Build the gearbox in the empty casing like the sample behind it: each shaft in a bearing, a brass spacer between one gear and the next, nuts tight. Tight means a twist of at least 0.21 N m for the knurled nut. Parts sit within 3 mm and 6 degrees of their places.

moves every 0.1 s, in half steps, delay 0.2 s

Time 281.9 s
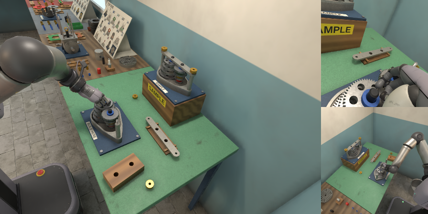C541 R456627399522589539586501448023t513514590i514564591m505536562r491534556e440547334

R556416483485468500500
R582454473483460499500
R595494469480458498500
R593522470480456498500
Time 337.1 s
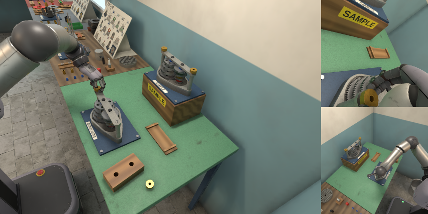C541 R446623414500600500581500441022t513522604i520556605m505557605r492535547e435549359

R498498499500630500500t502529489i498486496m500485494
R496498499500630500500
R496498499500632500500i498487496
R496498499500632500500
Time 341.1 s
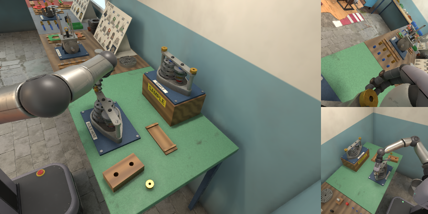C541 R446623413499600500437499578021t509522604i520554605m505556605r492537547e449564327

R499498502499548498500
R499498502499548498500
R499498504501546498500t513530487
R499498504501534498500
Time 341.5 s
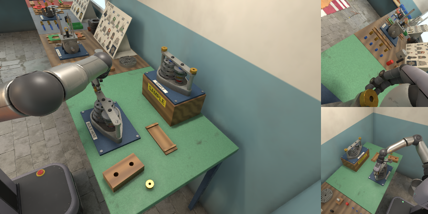C541 R446623413499600500459500591021t509522604i521554605m505556605r492537547e447559324

Rt515531487
hold
hold
hold
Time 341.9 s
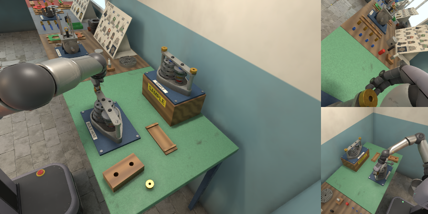C541 R446623414499600501472499596021t509521604i520555605m505556605r492537547e445555323

Rt515531486i497486495
R496498499498508499500
R494500500498524499500
R494500500498538499500
R492500500498544499500
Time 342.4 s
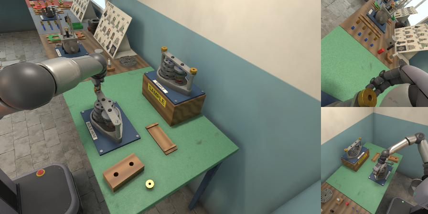C541 R447623414499600501474499597021t510521604i520556605m505554605r492537547e444554323

R492498500498548499500
R492500502499548498500
R498498501499540498500
R504498499499526498500t495516494i499490496
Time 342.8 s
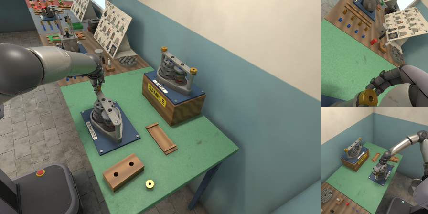C541 R446623414499600500499500600018t521524604i519554604m504555605r492537547e437543328

Rt491503500
Rt491500502i500494498m500492496
Rt492504500i499490497m500488495
Rt492505500i499489497m500487495
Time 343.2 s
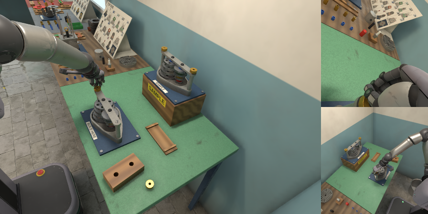C541 R445623415499600501514499599000t524546595i518549603m505551604r492537547e431537332

R503498491t494504499
R501488489t493496503i500495498m499493497r500499502
R501480489t492479507i501506500m500505499r500498505
R500478487t491470509i502513501m500513501
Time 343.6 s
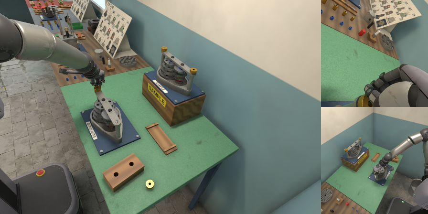C541 R446623415499600501514499599000t524548596i518549604m506550605r492537547e431537332

Rt490467508i502513501m500514501r500498506
Rt490470504m500511501
R500502500t492477500m500504500r500499504
Rt497494500r500500502
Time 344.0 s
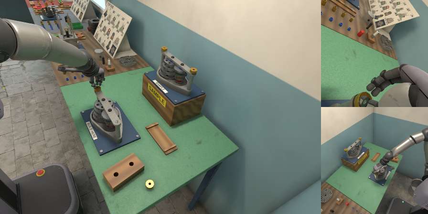C541 R446620414499600501514499599028t516521604i520561605m506563605r492534553e430536330

Rt501503500i500501500m500499500
Rt502507500
hold
Rt501503500
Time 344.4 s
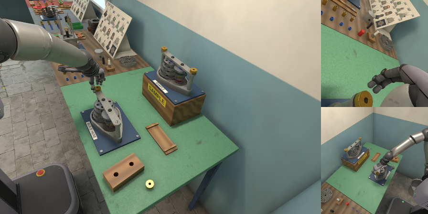C541 R446620414499600500514500599041t511511604i520564605m506565605r492534556e430536330

hold
Rt501499500i500502500m500502500
hold
hold
Rt500499500
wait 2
R497498503500478500500
R497498503500440500500e573580459
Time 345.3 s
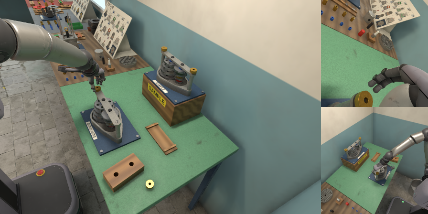C541 R446620414499600500514500599041t513513604i520566605m506566605r492534556e430536330

R501496502500406500500
R504494499500386500500
R504492499502378499500
R500492500502376499500
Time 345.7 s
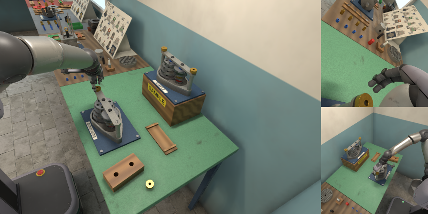C541 R446620414500600499470501596041t513513604i520566605m506566605r492534556e443552324

R498492501501376502500e535576569
R496494501501376502500
R498494501501376502500
R496494499500376500500
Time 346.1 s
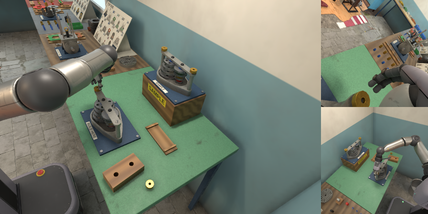C541 R446619414500600500420501560041t513513604i520566605m506566605r492534556e450566334

R496492499500376500500
R496492501499376498500
R496494501499376498500
R496494501499376498500
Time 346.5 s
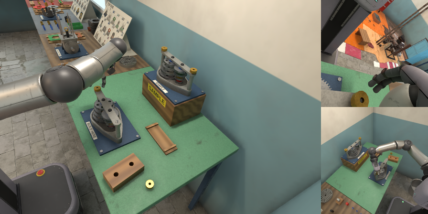C541 R446618414500600501400500492041t513513604i520566605m506566605r492534556e449570351

R496494501498376499500e459480573
R498492501497376497500e453458560
R498490501499376496500e449438545
R498490499499376498500e444422529
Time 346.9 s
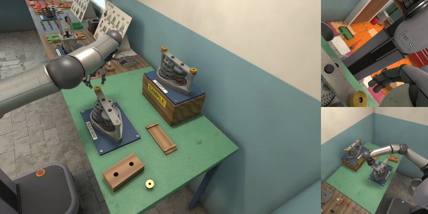C541 R446617414499600501431500428041t513513604i520566605m506566605r492534556e442568363

R498492499499376498500e437410519
R498492499499376498500e435406507
R499492498499376498500e447418489
R499492498498376501500
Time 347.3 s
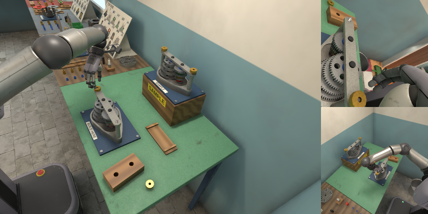C541 R446616414500600501496501400041t513513604i520566605m506566605r492534556e433554367

R499492498498376501500
R500492500500378500500
R498492501500378500500
R498492501500378500500
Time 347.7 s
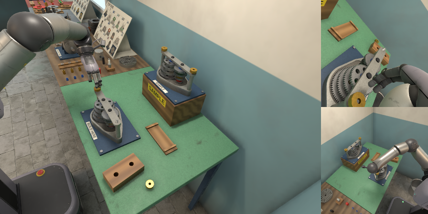C541 R446615414500600500563500423041t513513604i520566605m506566605r492534556e429544361

R496494499500398500500
R496496499500436500500
hold
hold
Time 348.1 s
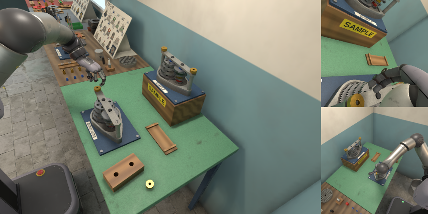C541 R446614414500600500598500478041t513513604i520566605m506566605r492534556e432541349

hold
hold
R500488500
R500478500
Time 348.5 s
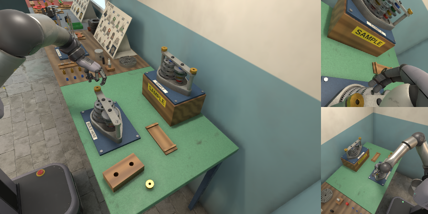C541 R446614414500600500599500485041t513513604i520566605m506566605r492534556e432541348

R498470501
R498472501
R498480501
hold
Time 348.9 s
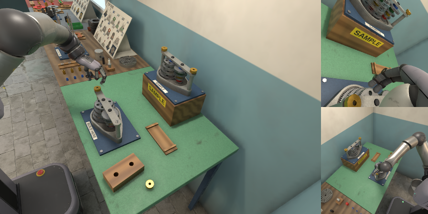C541 R446611414500600500599500484041t513513604i520566605m506566605r492534556e432540347

hold
hold
B500500499
B503500490
B508501473
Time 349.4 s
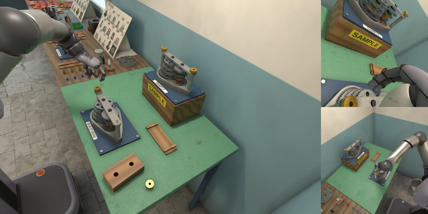C541 R446609414500600500599500484041t513513604i520566605m506566605r492534556e431540346

B514501455
B517501442
B519501438
B518501441
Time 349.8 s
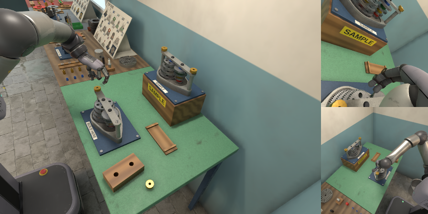C541 R454609407500600500597500475041t513513604i520566605m506566605r492534556e434540340

B515501451
B509501467
B504500486
hold
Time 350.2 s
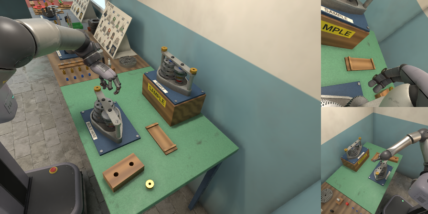C541 R467609393500600500592501460041t513513604i520566605m506566605r492534556e436540331

hold
hold
R500496500
R505484490500498500500
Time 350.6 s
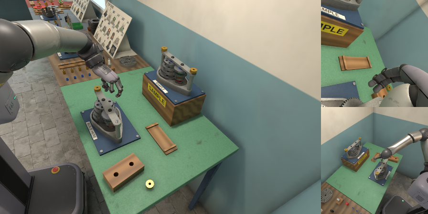C541 R468609392500600500591500459041t513513604i520566605m506566605r492534556e436540331

R513472475500494500500
R530482447500488500500
R547502421500484500500
R560522401500480500500
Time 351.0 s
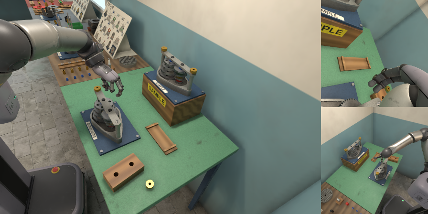C541 R469606390500600500592500461041t513513604i520566605m506566605r492534556e435539326

R566530393500476500500
R567532390500474500500
R567532390499472498500
R565532391499470498500
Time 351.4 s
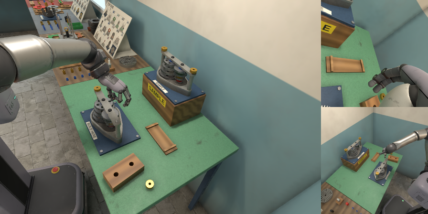C541 R479610373499600501596501472041t513513604i520566605m506566605r492534556e436544307

R565532391499470498500
R565534391500470500500
R567534390500470500500
R566538393498470499500
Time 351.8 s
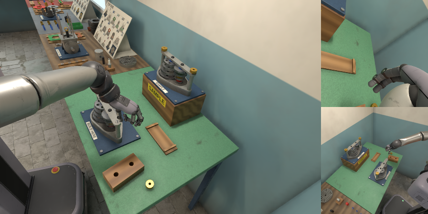C541 R491615355500600501599500489041t513513604i520566605m506566605r492534556e433554289

R565546395499472498500
R558562401499474498500
R553578411499476498500
R542592431498478499500
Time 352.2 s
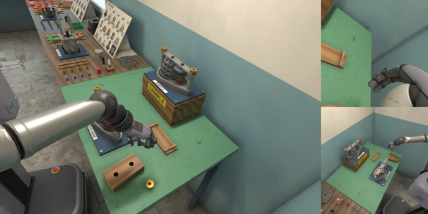C541 R502622336500600500600500507041t513513604i520566605m506566605r492534556e429565278

R531596451498480499500
R517586472500484500500
R508568485500490500500
R500540494
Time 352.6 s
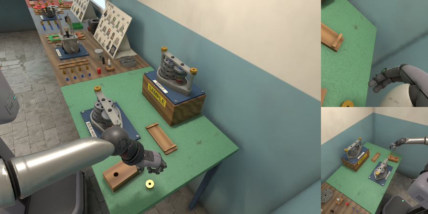C541 R510638325500600500598500519041t513513604i520566605m506566605r492534556e430572276

R500518500499498498500
hold
hold
hold
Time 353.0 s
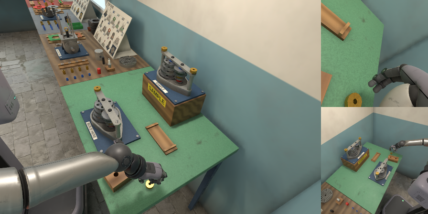C541 R510645324500600500597500523041t513513604i520566605m506566605r492534556e431573276

R497512503
R495526506
R495536506
R497538505
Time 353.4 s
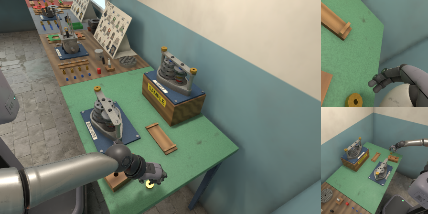C541 R510647324500600500597500523041t513513604i520566605m506566605r492534556e432574277

R499532502e510514505
R499524502
R499514502
hold
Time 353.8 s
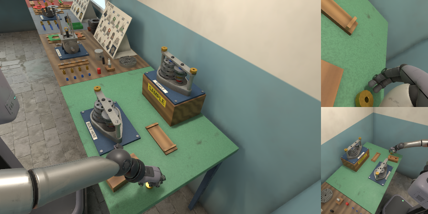C541 R510653324500600500597500523041t513513604i520566605m506566605r492534556e433575278

hold
R498498501
hold
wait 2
Rt500504500i500496500m500496500
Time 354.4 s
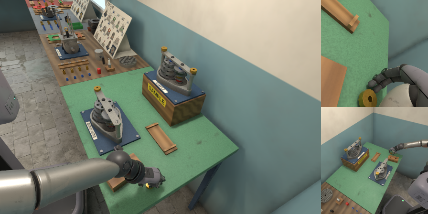C541 R510653324500600500597500523041t513513604i520566605m506566605r492534556e434576278

Rt500505500i500495500m500495500
Ri500495500m500495500
Rt500504500i500495500m500495500
Rt500504500i500495500m500495500
Ri500495500m500495500
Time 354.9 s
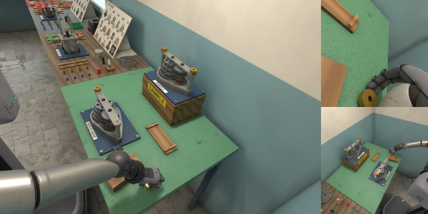C541 R510653324500600500597500523031t513517604i520561605m505561605r492534556e434576278

Rt500504500i500495500m500494500
Rt500499500i500495500m500499500
Rt500502500i500499500m500498500
Rt500507498i500498499m500497498r500500499
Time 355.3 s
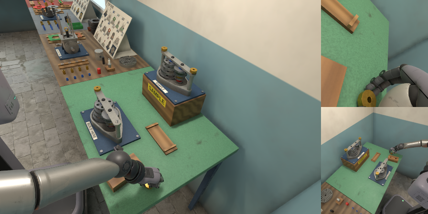C541 R510653324500600500597500523025t513519605i520556606m506557606r492534556e434576278

Rt501512498i499497499m500495498r500500497
Rt501513497i499496499m499495498
Ri499495499m499494498
Ri499494499m499493498r500500498
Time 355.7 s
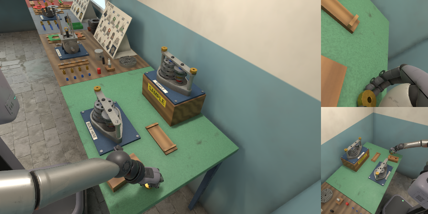C541 R510653324500600500597500523023t513520604i520556605m506557605r492534553e434576278

Rm500493498r500500498
Rr500500498
hold
Rr500500498
hold
R498490501
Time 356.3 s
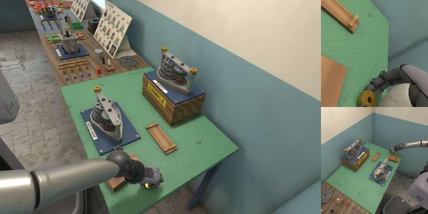C541 R510653324500600500597500523023t513520604i520555606m505557606r492534550e434576278

R498480501t500511498r500501498
R499458502
R497438505
R488418516
R476412530t500512497i500495498m500494498r500501499
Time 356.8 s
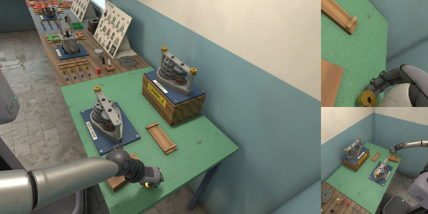C541 R510650324500600500597500523023t513520605i520555606m505556606r492535548e432574277

R470424538
R470446538
R479470527
hold
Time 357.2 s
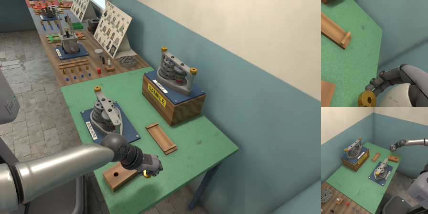C541 R506636329501600500597499523023t513520605i520555605m505556606r492535547e429571275

hold
hold
hold
R485486521500496500500
